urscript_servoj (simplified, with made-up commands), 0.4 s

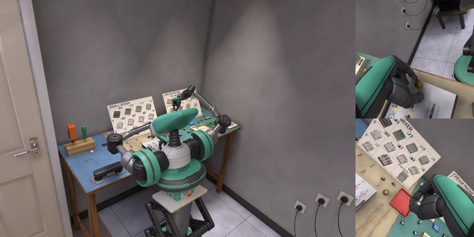R joints 130 79 -79 108 95 -90 21, 470 -335 292, 2 1 -100, 98 17 2, 0, tips 14 42 123, 17 53 125, 7 44 68, -10 41 61, -21 41 55. L joints 102 7 -90 89 120 -67 -55, 355 -161 47, 1 1 -100, 66 75 2, 17, tips 14 -24 125, 15 -68 126, 6 -43 74, -10 -40 66, -21 -39 59. Torso joints 191. Base. Camera -785 764 1065, 66 -60 -45, -63 -77 8
right: servoj([2.2654, 1.3728, -1.3745, 1.8808, 1.6503, -1.5660, 0.3706])
right: rq_move(255)
right: set_thumb([0.014, 0.042, 0.123])
right: set_index([0.017, 0.053, 0.125])
right: set_middle([0.007, 0.044, 0.068])
right: set_ring([-0.010, 0.041, 0.061])
right: set_little([-0.021, 0.041, 0.055])
left: servoj([1.7783, 0.1230, -1.5790, 1.5582, 2.0862, -1.1628, -0.9615])
left: rq_move(210)
left: set_thumb([0.014, -0.024, 0.125])
left: set_index([0.015, -0.068, 0.126])
left: set_middle([0.006, -0.043, 0.074])
left: set_ring([-0.010, -0.040, 0.066])
left: set_little([-0.021, -0.039, 0.059])
set_torso([0.191])
set_base([0.000, 0.000, 0.0000])

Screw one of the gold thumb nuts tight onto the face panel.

right: servoj([2.2683, 1.3726, -1.3722, 1.8814, 1.6509, -1.5696, 0.3713])
right: rq_move(254)
right: set_thumb([0.015, 0.046, 0.122])
right: set_index([0.018, 0.050, 0.125])
right: set_little([-0.021, 0.040, 0.055])
left: servoj([2.0951, 0.2390, -1.8434, 1.9200, 1.7137, -0.6460, 0.1573])
left: rq_move(230)
left: set_thumb([0.015, -0.027, 0.125])
left: set_index([0.015, -0.066, 0.125])
left: set_middle([0.006, -0.043, 0.075])
left: set_ring([-0.010, -0.041, 0.066])
left: set_little([-0.021, -0.039, 0.060])
set_base([0.000, 0.000, 0.0003])
